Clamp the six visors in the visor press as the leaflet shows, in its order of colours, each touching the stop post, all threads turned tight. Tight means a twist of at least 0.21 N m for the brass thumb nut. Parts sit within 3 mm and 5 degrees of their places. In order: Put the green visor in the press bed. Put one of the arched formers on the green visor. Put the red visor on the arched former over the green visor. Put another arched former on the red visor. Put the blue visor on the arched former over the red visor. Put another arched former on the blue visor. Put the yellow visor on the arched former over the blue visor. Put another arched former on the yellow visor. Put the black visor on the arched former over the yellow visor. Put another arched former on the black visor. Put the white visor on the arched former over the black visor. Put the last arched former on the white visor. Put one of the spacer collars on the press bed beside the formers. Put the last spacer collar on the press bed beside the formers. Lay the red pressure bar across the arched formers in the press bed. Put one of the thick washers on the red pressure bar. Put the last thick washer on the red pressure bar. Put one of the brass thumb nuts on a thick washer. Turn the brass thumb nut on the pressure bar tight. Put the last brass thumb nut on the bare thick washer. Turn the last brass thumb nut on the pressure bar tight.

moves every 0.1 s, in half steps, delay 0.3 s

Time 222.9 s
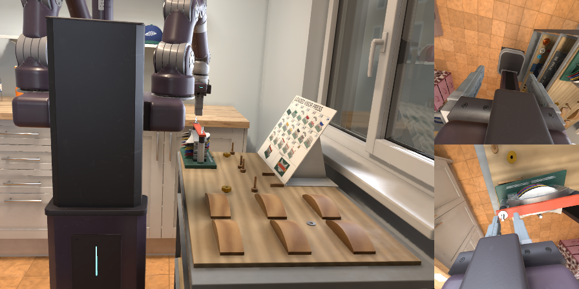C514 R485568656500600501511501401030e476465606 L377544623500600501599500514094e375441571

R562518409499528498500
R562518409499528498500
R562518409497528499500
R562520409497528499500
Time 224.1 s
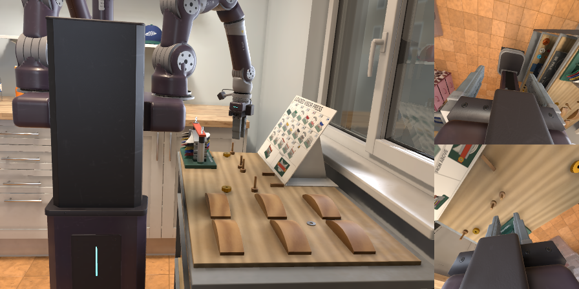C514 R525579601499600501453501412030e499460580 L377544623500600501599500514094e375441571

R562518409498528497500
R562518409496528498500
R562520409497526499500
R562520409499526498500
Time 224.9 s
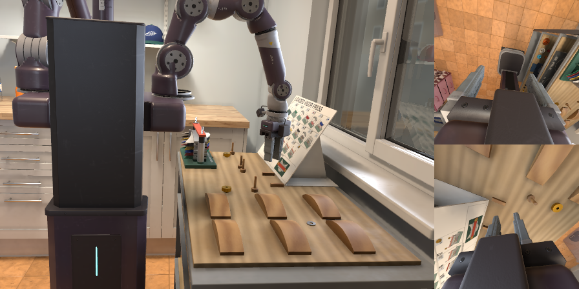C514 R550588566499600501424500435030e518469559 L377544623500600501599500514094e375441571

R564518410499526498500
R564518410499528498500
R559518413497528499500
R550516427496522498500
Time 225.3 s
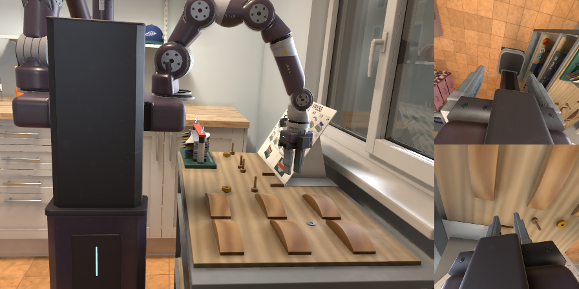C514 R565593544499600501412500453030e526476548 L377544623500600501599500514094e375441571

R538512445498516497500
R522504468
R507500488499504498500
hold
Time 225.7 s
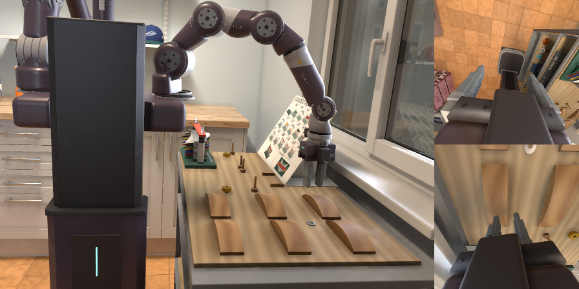C514 R577596528499600501405500470030e532485538 L377544623500600501599500514094e375441571

hold
hold
hold
R498498501
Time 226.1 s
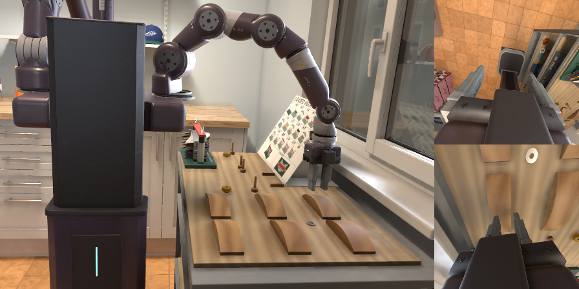C514 R579597525500600500404500473030e533487536 L377544623500600501599500514094e375441571

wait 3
B499502495
B495506481
R497498499 B491511464
B488515455
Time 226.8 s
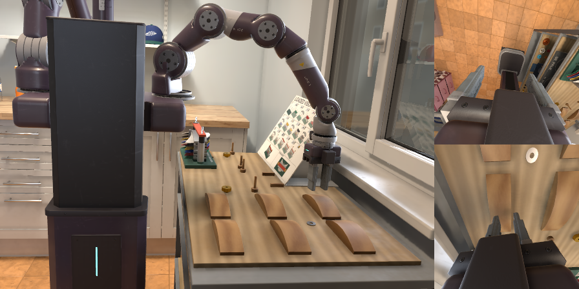C514 R579597525500600500404500473030e533487536 L377544623500600501599500514094e375441571

B489515456
B492510469
B496504486
hold
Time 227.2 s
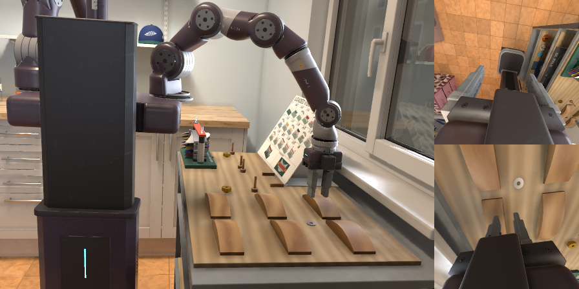C514 R574597508500600500402500481030e530487522 L382544623500600501600500505094e375441572

hold
hold
hold
hold
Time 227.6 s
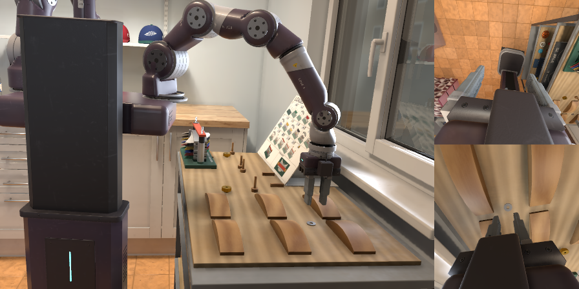C514 R570597496500600501401500487030e527487514 L385544622500600501600500499094e375441572

hold
hold
hold
R497492499500516500510
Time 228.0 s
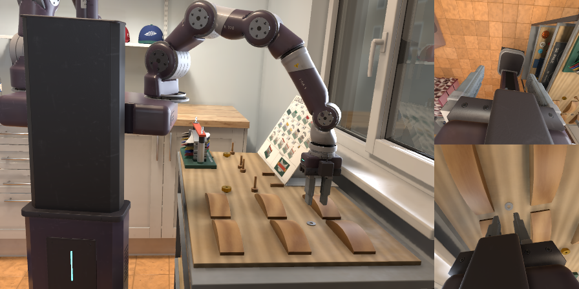C514 R570597497500600500401500487030e527487514 L385544623500600501600500499094e375441572

R494486499500532500500
R493492500500536500500
R494502499500532500500
R497504499500518500500
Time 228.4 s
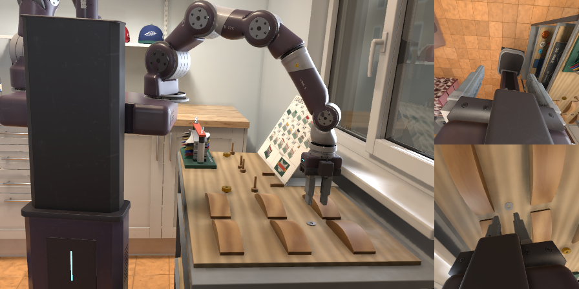C514 R570597497500600500400500491040e527487514 L385544623500600501600500499094e375441572

hold
hold
hold
hold
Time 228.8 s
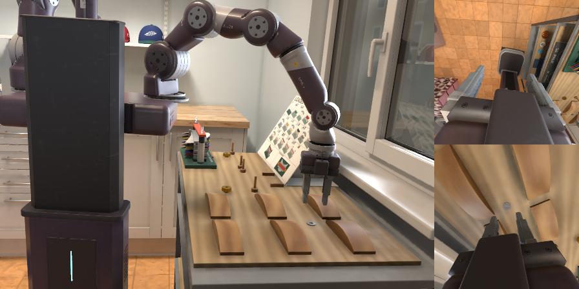C514 R569596496500600500401500513040e527487514 L385544623500600501600500499094e375441572

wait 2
R495524496500502500500
R492550491
R493554493
R496542498499500498500
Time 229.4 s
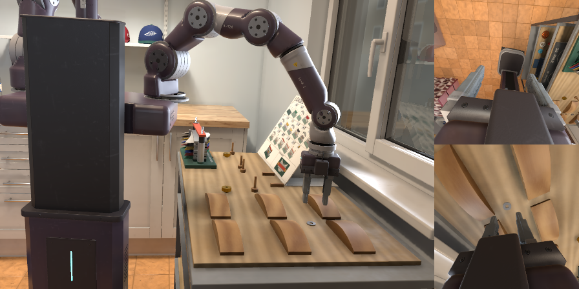C514 R570596496500600500401500513040e527487514 L385544623500600501600500499094e375441572

R497528502
R498520501
R498514501
R497514499
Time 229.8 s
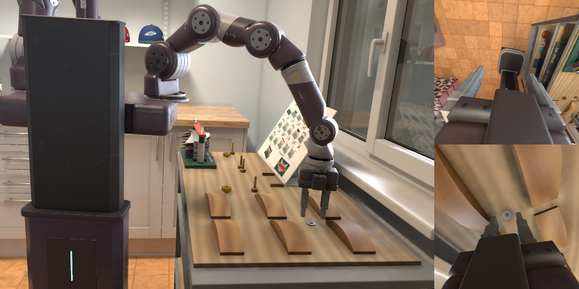C514 R569607495500600500401500514040e528494512 L385544623500600501600500499094e375441572

hold
hold
R498500501
hold
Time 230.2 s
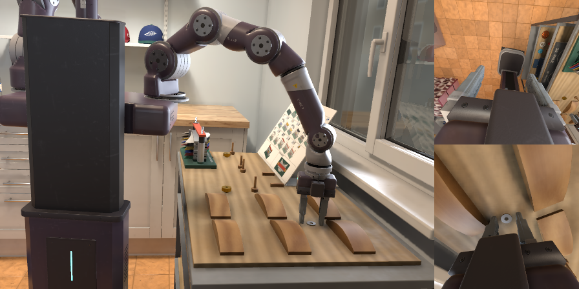C514 R569611495500600500401500514040e529498512 L385544623500600501600500499094e375441572

hold
R498500501
R498502501
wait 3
R498500501
hold
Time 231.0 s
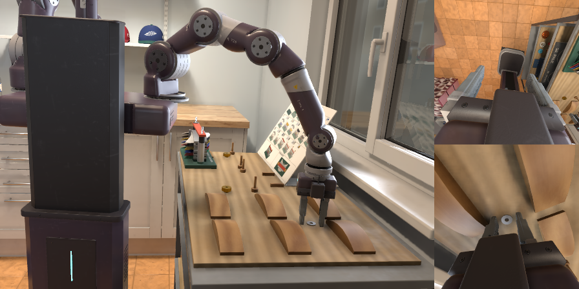C514 R569611495500600500401500514041e529498512 L385544623500600501600500499094e375441572

hold
R498500501500500500460
hold
hold
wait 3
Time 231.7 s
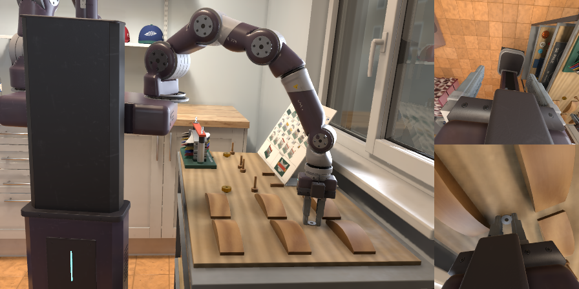C514 R569611495500600500401500514023e529498512 L385544623500600501600500499094e375441572

R497478502
R493458507500496500500
R478450532500486500500
R460454559500474500500
R448464577500464500500
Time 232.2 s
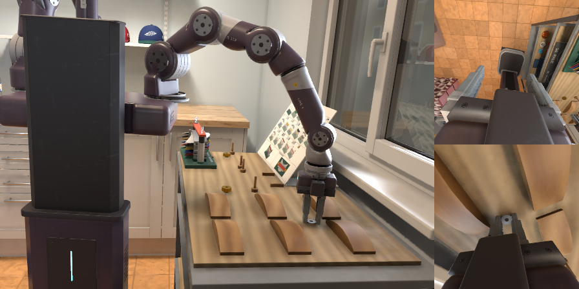C514 R569608496500600500401500513023e529497512 L385544623500600501600500499094e375441572

R442472586501460502500
R442474588501460502500
R442474588501458502500
R442472588501458502500
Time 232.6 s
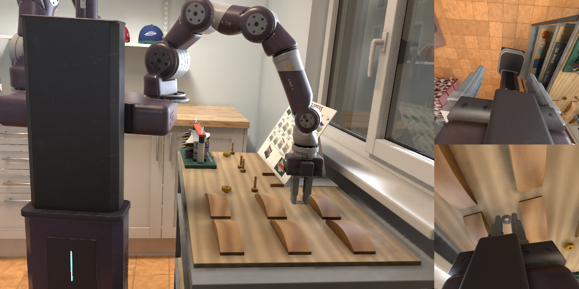C514 R560600508501600499400501493023e525485518 L385544623500600501600500499094e375441572

R442470588501460502500
R441470587501460502500
R441470587501458502500
R443470587501458502500
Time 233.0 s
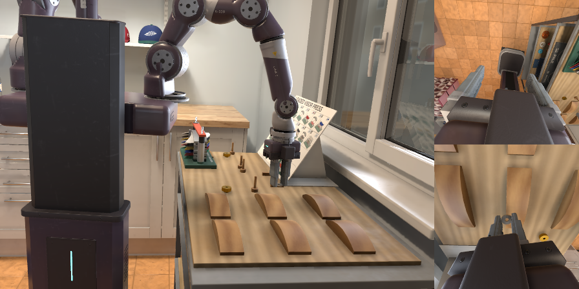C514 R549595527501600499407500463023e520475530 L385544623500600501600500499094e375441572

R442472586502460503500
R442470586504460502500
R443470587503460501500
R442470588501460502500
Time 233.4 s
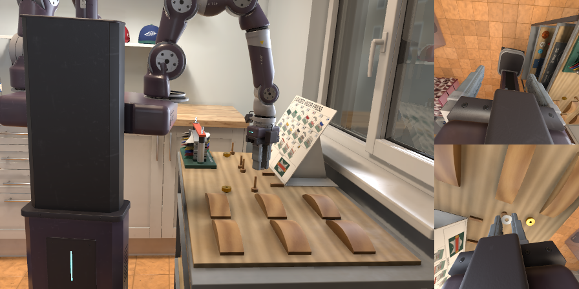C514 R537589546501600498422500437023e512467543 L385544623500600501600500499094e375441572

R441470587501458502500
R443470587503458501500
R443470587504460502500
R443470587502460503500
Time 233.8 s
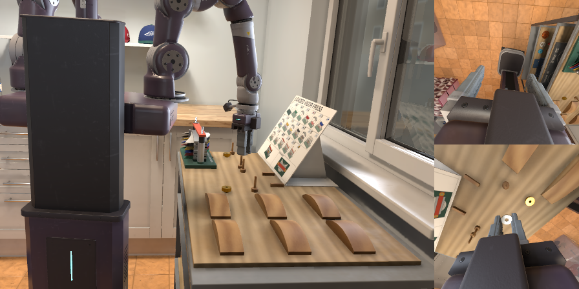C514 R525582565501600498444499417023e503461554 L385544623500600501600500499094e375441572

R443472587502458503500
R443472587502458503500
R443470587502460503500
R443470587501460502500
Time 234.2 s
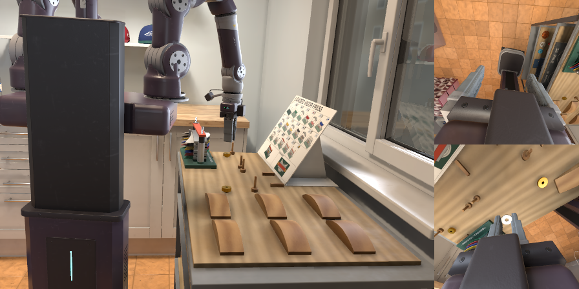C514 R513576583501600499471499404023e492456563 L385544623500600501600500499094e375441572

R444472584501460502500
R452480572502466503500
R464490554502474503500
R480494531
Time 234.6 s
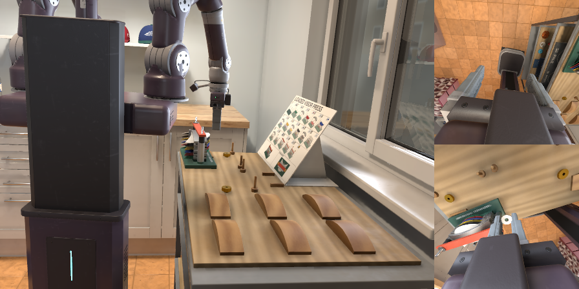C514 R501571602501600499500499400023e483454570 L385544623500600501600500499094e375441572

hold
hold
hold
hold
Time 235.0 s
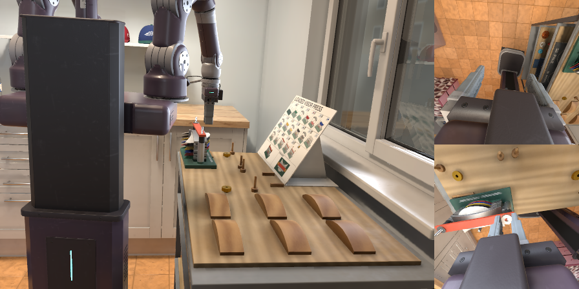C514 R495569612500600499515499401023e479454575 L385544623500600501600500499094e375441572

hold
hold
hold
hold
hold
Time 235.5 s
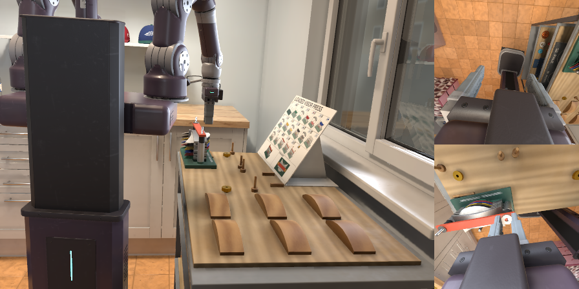C514 R495569612500600500515500401023e479454575 L385544623500600501600500499094e375441572

hold
R484504494
R470510491501500497500
R472512490
R483512492
R492512496
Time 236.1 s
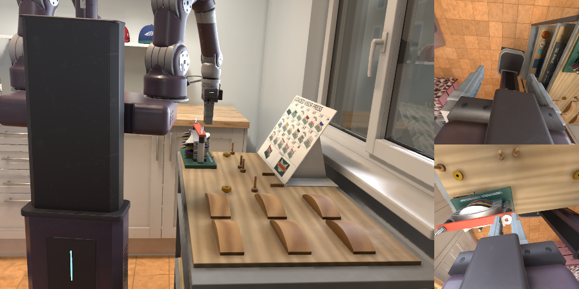C514 R494569612500600500515500401023e479454575 L385544623500600501600500499094e375441572

R498514497
hold
hold
hold
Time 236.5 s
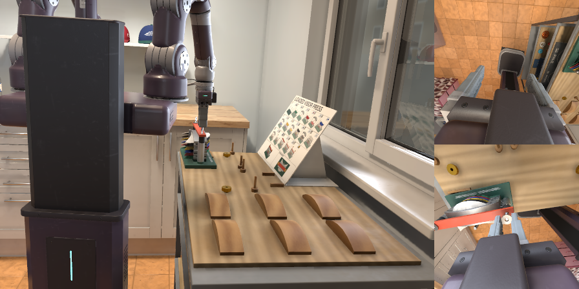C514 R490572611501600500515500401023e477455576 L385544623500600501600500499094e375441572

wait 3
R501498497
hold
hold
R499512496
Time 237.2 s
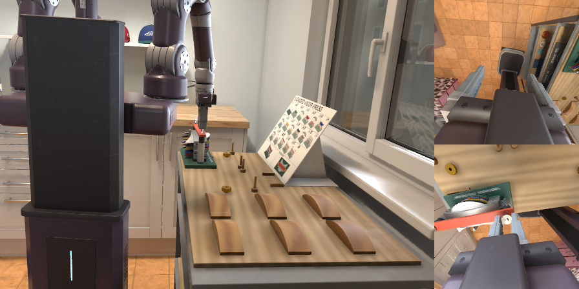C514 R490573611501600500515500401023e477456577 L385544623500600501600500499094e375441572

R501526497
R501526497
R501518497
R501508497
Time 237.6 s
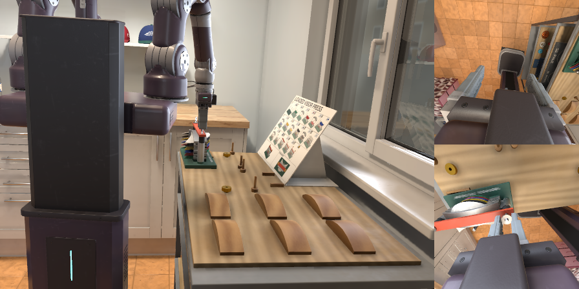C514 R490574610501600500515500401023e478456577 L385544623500600501600500499094e375441572

hold
hold
hold
R501500497500500500510
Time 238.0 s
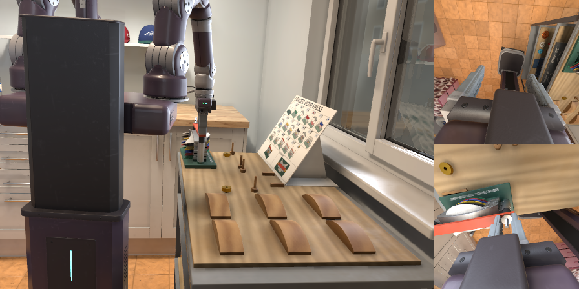C514 R490578611501600500515500401023e479459580 L385544623500600501600500499094e375441572

R501498497500500500508
hold
hold
hold
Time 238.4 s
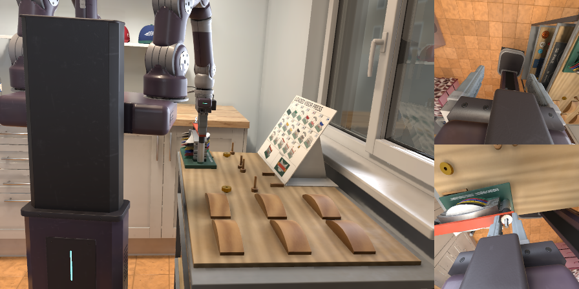C514 R490578611501600500515500401032e479459580 L385544623500600501600500499094e375441572

R501464502500494500515
R508434512500484500500
R521448534500462500500
R535484558500440500500
R541514571500428500500
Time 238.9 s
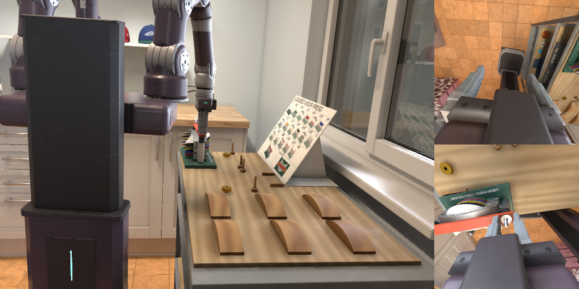C514 R490576611501600500517500401039e478458578 L385544623500600501600500499094e375441572

R542528573500426500500
R543532570500426500500
R542534568502426499500
R542536568502426499500
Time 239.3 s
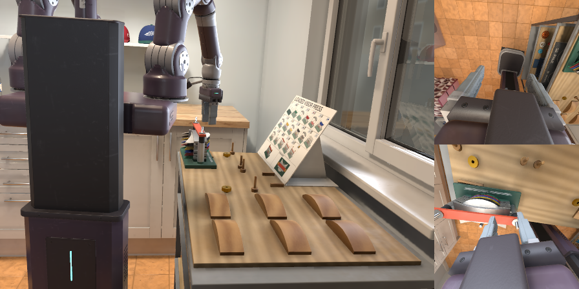C514 R497571621500600500553500415046e481458582 L385544623500600501600500499094e375441572

R542542568502426499500
R542556568502428499500
R540568565502432499500
R533564555502444499500
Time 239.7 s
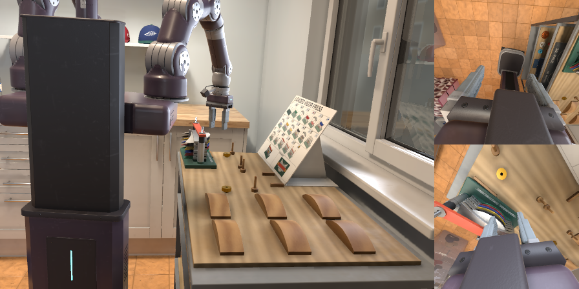C514 R506579636500600499589500455046e487470593 L385544623500600501600500499094e375441571

R523550540503458498500
R512526521503476498500
hold
hold
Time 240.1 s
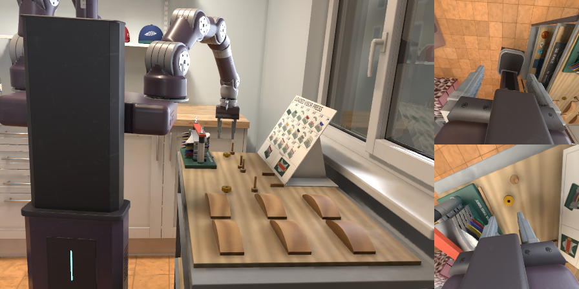C514 R515592650499600498600501502046e493488603 L385544623500600501600500499094e375441571

hold
hold
hold
hold
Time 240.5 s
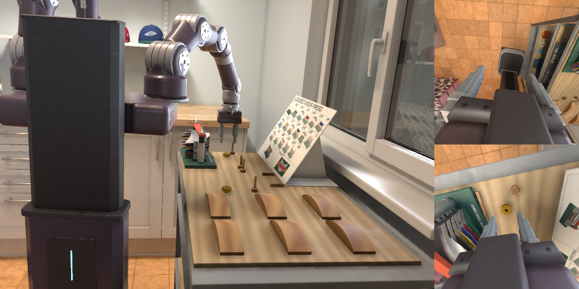C514 R516595653500600499599500513046e494493605 L385544623500600501600500499094e375441571

hold
R498520497
R498544497
R501552497
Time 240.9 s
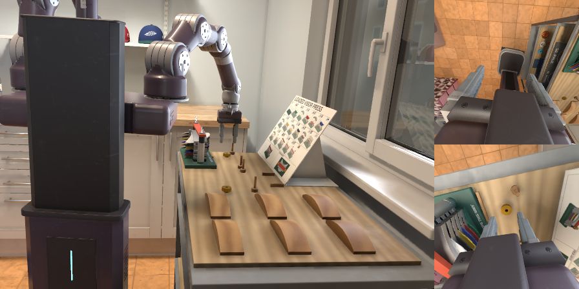C514 R516596653500600500599500513046e494493605 L385544623500600501600500499094e375441572

R501546497
R499536498
R498526497503500501500
R498514497
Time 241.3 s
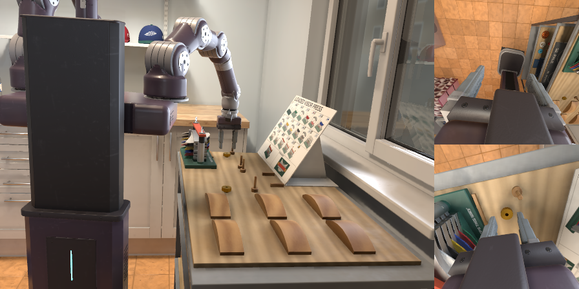C514 R516603653500600499599500513046e494499606 L385544623500600501600500499094e375441571

hold
hold
hold
hold
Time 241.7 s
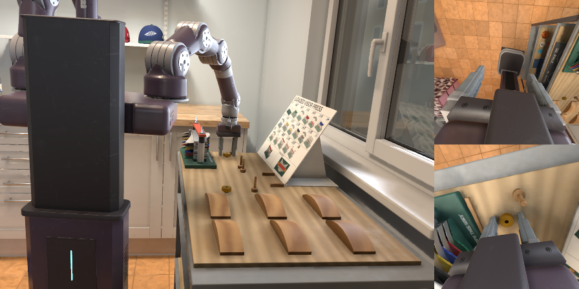C514 R516610652500600500599500513046e495504607 L385544623500600501600500499094e375441571

R499496498500500500460
R499496498500500500460
R499498498500500500471
hold
hold
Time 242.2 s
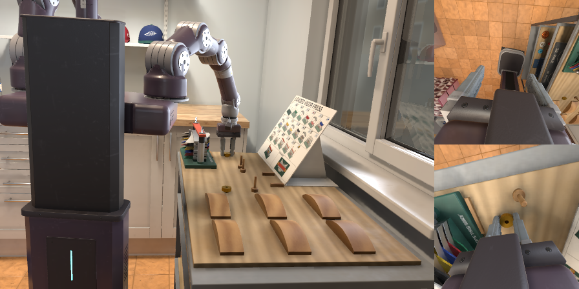C514 R516610652500600500599500513029e495504606 L385544623500600501600500499094e375441571

hold
R498478497
R497454495500496500500
R489430483500478500500
R477418467500458500500
R470412455499444498500
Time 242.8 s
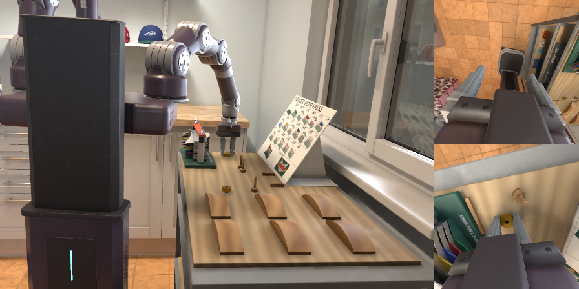C514 R516609652500600500599500513029e495503606 L385544623500600501600500499094e375441571

R464412447497436499500
R463420446498432501500
R466432446497430502500
R466448446496430501500
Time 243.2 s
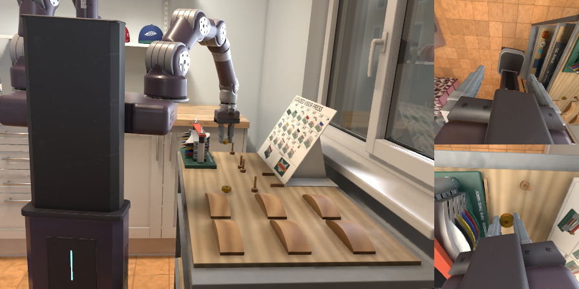C514 R513593647501600501592499538029e492485601 L385544623500600501600500499094e375441571

R466460446497430499500e473456458 Le500498500
R466466446500430500500
R464466444498430501500
R463468446498430501500
